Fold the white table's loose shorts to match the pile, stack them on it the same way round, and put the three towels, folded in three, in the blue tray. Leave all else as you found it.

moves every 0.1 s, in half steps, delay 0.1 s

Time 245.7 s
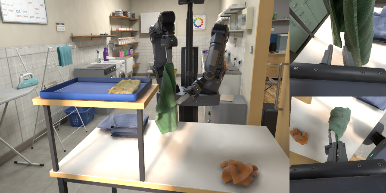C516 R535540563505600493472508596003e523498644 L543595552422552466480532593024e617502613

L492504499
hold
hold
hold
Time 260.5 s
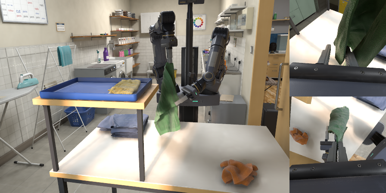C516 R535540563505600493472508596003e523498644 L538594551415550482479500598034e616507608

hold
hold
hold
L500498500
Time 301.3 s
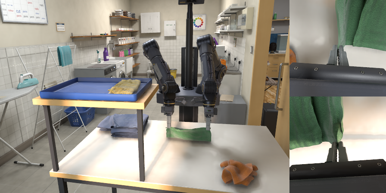C516 R533633560496599484477483404004e512523621 L585633546496599484523517596003e594518608

R512488543491500502500 L512486543491500502500
R512492545491500502500 L514492545491500502500
R512496545489500502500 L513496547491500502500
R512500545489500504500 L511502547489500502500
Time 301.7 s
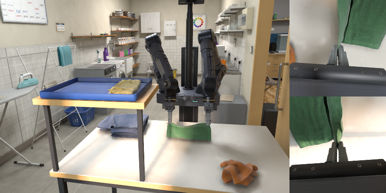C516 R535631569495597477477477406004e515514627 L588630555494597477523524594003e597510614

R512506545489500504500 L510506547489500502500
R512510543491500504500 L512510545489500502500
R512516543491500502500 L512516543491500502500
R511520541491500502500 L513522541491500502500
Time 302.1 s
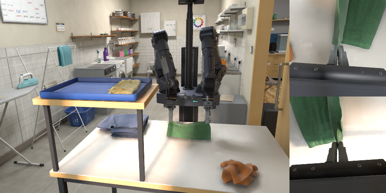C516 R537632578492595470478469408004e526508630 L590632565493595470523531592003e600506617

R509526536491500502500 L509526536491500502500
R510532534491500502500 L508530534491500502500
R507534530491500502500 L509536530491500502500
R504534523489500504500e659578512 L507538526491500502500e521532453
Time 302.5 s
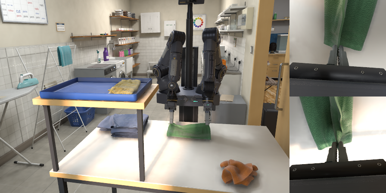C516 R539639586492593464478463410004e555510632 L592638572491593464522537590003e603507613

R503534517491500502500e621580509 L504538523493500503500e517536452
R504532513493500503500e578568505 L503534517493500503500
R500528512496500501500e547552499 L501530514
R499520508e525536497 L500520508
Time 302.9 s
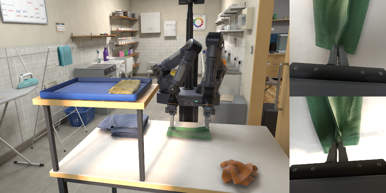C516 R540646589490591460479458412004e581525634 L593646576490591459521542588003e606514605

R501508504498500500500 L499508504
hold
L502498502498500500500
L500498502
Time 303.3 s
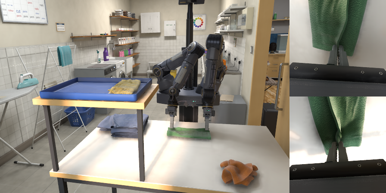C516 R540648589490590459479457412004e585530634 L593648577490591459521542588003e606517602

hold
hold
hold
R501498504502500498511 L501498504502500498513
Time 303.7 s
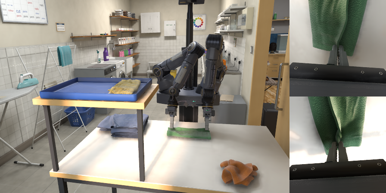C516 R540648589490590459479457412004e585530634 L593648577490591459521542588003e605517602

R503498507507500497526 L501496506506500499527
R502496509509500498500 L499494508509500498500
R502494509511500498525 L499494508511500498531
R502494509513500496500 L499494508511500498500
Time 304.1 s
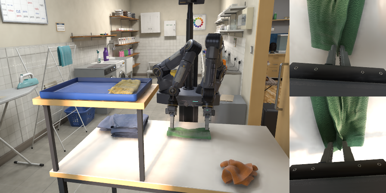C516 R541648591491593463478462410030e580526633 L593648578491593463522538590016e605516603

R501496506511500496504 L499494508511500496514
R503496507511500498500 L497494507511500496500
R505496507511500498504 L497494506511500498504
R505498507513500496500 L499494506511500498500
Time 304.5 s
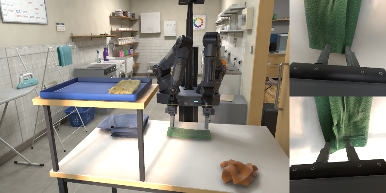C516 R541647592493596471477471407042e566518629 L592647579493596471522530593041e602513607

R502496502511500496500 L499496506511500496503
R498490498507500497500e366492487 L497496506511500498500
R502492502506500499500 L499496506509500498500
R504496503504500499500
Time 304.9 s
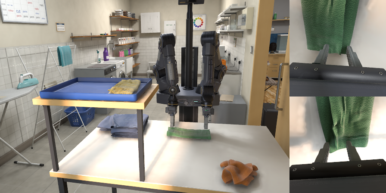C516 R541646592495597478477477405042e538514625 L592646580494598479523522595044e600512609

R501498504502500498503 L500498502
hold
R502500502
hold
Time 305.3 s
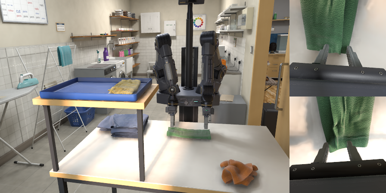C516 R542645592495598480477479405045e531514625 L592646580495598480523521595044e599512610

hold
hold
R501506504502500500500 L499504504502500500500
R501512504504500499503 L499512506504500499503
R501518504504500499500 L499518506506500499500
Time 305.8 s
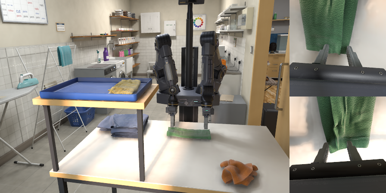C516 R542646592495598481477480405045e531514624 L592646580495598481523520595044e599512610

R499518504506500499504 L499520506506500499505
R501518504506500499500 L501520506506500499500
R501518504507500497500 L499518508504500499500
R501518504 L499516508504500499500
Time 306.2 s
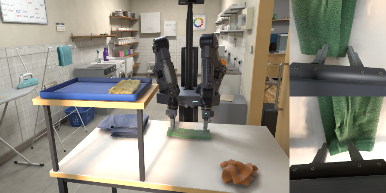C516 R542650592496599485476485404049e527518621 L592651581496599485523515596049e598516607

R501516504504500499500 L499514506504500499500
L501508504504500499500
R501506504502500498500 L501506504
hold
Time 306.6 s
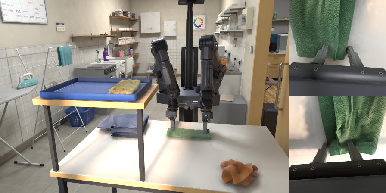C516 R542652593497599488476487404049e525521620 L591653582497599488523513596049e596518606

hold
R501506504500500500495 L501504504502500500495
hold
hold
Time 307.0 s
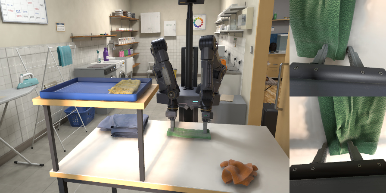C516 R542652593497599487476487404049e524521620 L591653582496599487523513596049e597518606

hold
L501504504502502498505
R499506504500500500495 L501504506502502498505
L501504506502500498505
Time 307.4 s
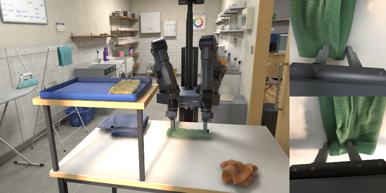C516 R542652593497599487476487404040e524521620 L591653582496599487523513596040e597518606

R499506504502500500497 L501504506502500498506
hold
hold
R499506504500500500495 L503504507502500500505
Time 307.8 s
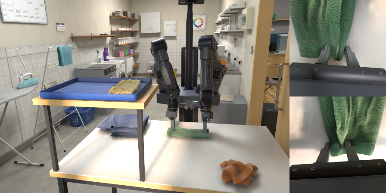C516 R542652593497599488476487404037e524521620 L591653582497599487523513596037e596518606

hold
R499506504502500500495 L503506505502500500505
hold
R499506504502500500495 L503506505502500498506
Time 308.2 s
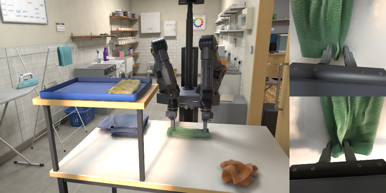C516 R542652592497599487476487404029e524521620 L591653582496599487523514596028e597518606

hold
R501506506502500500495 L503506507504500499505
hold
R499508506502500500495 L503506507502500498505
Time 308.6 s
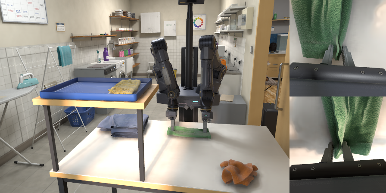C516 R542652592497599487477487404021e524521620 L591653582496599487523513596022e596518606

hold
R499508506502500500495 L503506507502500498505
hold
R499508506502500500495 L503508505502500500505
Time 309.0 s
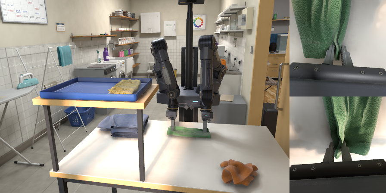C516 R542652592497599487477487404016e524521620 L591652582497599487523513596017e596518606

hold
L503506505502500498505
hold
R499508508502500500496 L503508505502500498505
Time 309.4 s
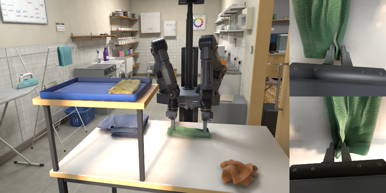C516 R542652592497599487477487404014e524521620 L591652582497599487523513596015e596518606

R499508508502500500505
R499508506
hold
R499500506502500500505 L501500504
R499486504 L502486502
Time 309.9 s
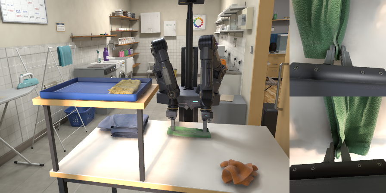C516 R542652592497599487477487404014e524521620 L591652582497599487523513596014e596518606

R498462502 L500462498502500500505
R498438498500500500505 L498438491500500500505
R497420493 L496420489
R494412491498502500500 L494412487498500500500e498448567
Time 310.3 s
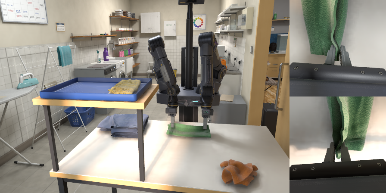C516 R542645592497599488477488403012e519516624 L591645581497599488523512597012e596512612

R490408488496502499500 L491408484496500501505e501450569
R490408486496500501500 L489408484
R491410484 L490410486496500499500
R491410484498500502500 L493410484496500499500
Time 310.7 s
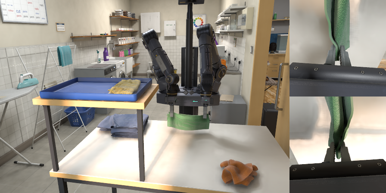C516 R540625589497599486477486404012e511507636 L589626577496599487523514596010e597501627

R489406484496500501500 L491408484496500501500
R490406486496500501500 L490408486496500501500e519474552
R490410488496500501500 L492408488496500501500e517478550
R490408490493500503500 L492406488496500501500
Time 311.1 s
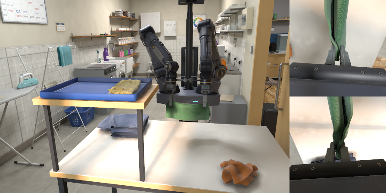C516 R538606586497599484477484404012e506500647 L587606574496599484523517596010e602494639

R491406492493502503500 L491408492494502501500
R493406493493502503500 L493408493494500501500
R493408495 L493408495494500501500e524486537
R493410495494500501500 L493408495494500501500e520488532
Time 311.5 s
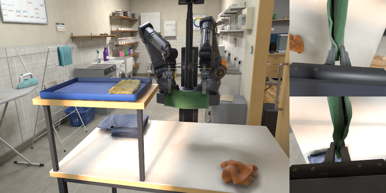C516 R536586584495598480477479405012e505495658 L585586572495598480523520595010e608489648

R491408494493500503500 L493408495494502501500e521490528
R493406495493500503500 L493406495494500501500
R493406495493500503500 L493408495494500501500
R493408497493502503500 L493408495494500501500
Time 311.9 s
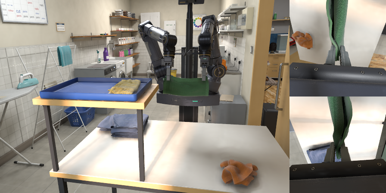C516 R534566582494597476477475406012e505493666 L583566570494597476523524594010e613487655

R493408497494502501500 L493408495493500503500e512498510
R493406495494500501500 L493406495493500503500e507498507
R491404494493500503500 L493406495494502501500e502500502
R493406495493502503500 L493406493494502501500e498500498
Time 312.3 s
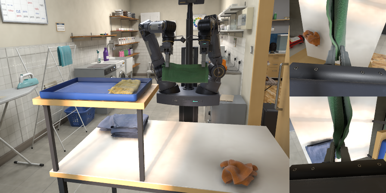C516 R533546581494596472477471407012e506491670 L581547569492596472523529593010e616486658

R493412497493502503500 L495410495494500501500
R493418497493500503500 L495416495494500501500
R494430497 L494432497
R496450497 L496452497496500501500
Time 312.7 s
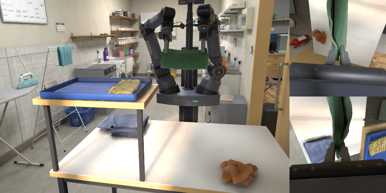C516 R531527580492594468477467408012e508491669 L580527567492595468523533592010e616486657

R498472500498500502500 L498472500
R500488502 L502488500
hold
hold
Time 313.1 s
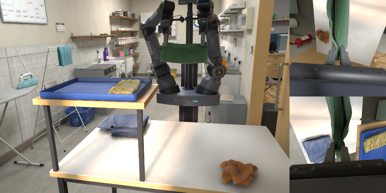C516 R530520579492594467477466409012e508491668 L579520567491594467523534591010e615487655

hold
L502498502
B499497500
B498491500
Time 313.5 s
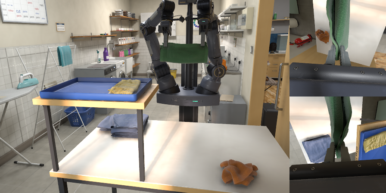C516 R530520579492594467477466409012e508491668 L579520567491594467523534591010e615486655

B496483500
B494476500
B491468501
B490461501
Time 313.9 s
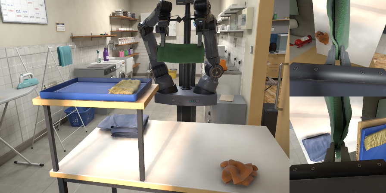C516 R525520582492594467477466409012e503491671 L574520569491594467523534591010e609486658

B488455501
B487450500
B485444500
B484439501
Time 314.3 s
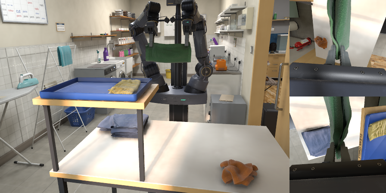C516 R508520592492594467477466409012e486491680 L557520579491594467523534591010e592486668

B484437501
B483434501
B482432501
B482430501
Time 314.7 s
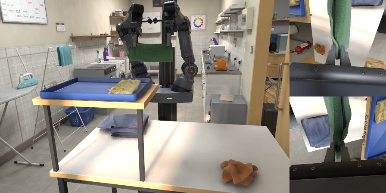C516 R484520605492594467477466409012e461491693 L533520593491594467523534591010e568486681

B482430501
B482430501
B482432501
B483435500
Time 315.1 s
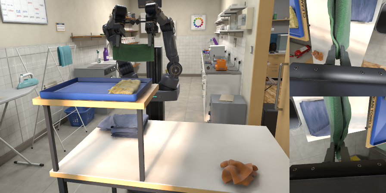C516 R457520620492594467478466409012e434491708 L506520607491594467522534591010e541486696

B484436501
B485441501
B486445501
B487452500
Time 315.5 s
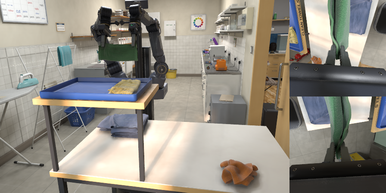C516 R432520633492594467478466409012e410491721 L481520621492594467522534591010e516487710

B489458500
B491465500
B493471501
B494477501
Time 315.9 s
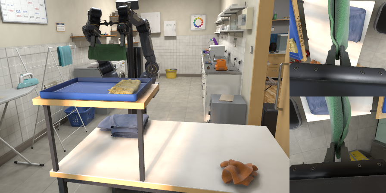C516 R415520642492594467478466409012e393491730 L464520630492594467522534591010e499487719

B496485500
hold
B500497503
B500494508
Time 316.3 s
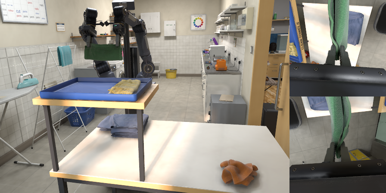C516 R409520646492594467478466409012e387491733 L458520634492594467522534591010e493486722

B500488515
R495498505 B500483522
B500478529
B500473536
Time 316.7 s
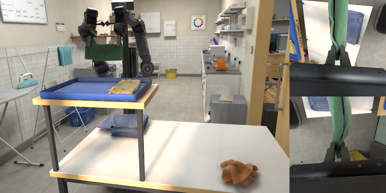C516 R410520644493594467482466408012e383491731 L459520634493594467518534592010e490486724

L500500502500500500505 B501468543
B501463549
L498498502 B502459554
B502455560
